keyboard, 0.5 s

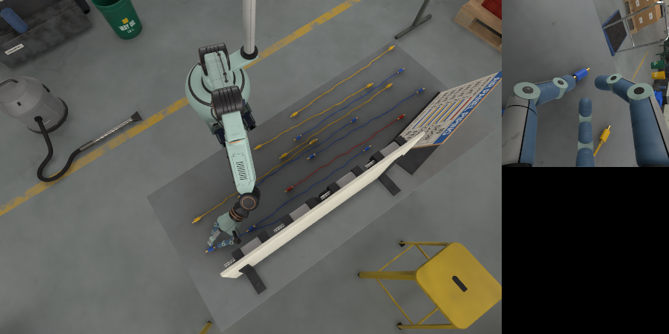R -243 1192 152, -61 58 -54, -79 -42 44, 29, tips 0 -23 146, 19 11 147, -19 11 146. Base. Camera 2083, -8 93 36, 100 8 0

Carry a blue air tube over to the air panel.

> a13 f14 s17 e13
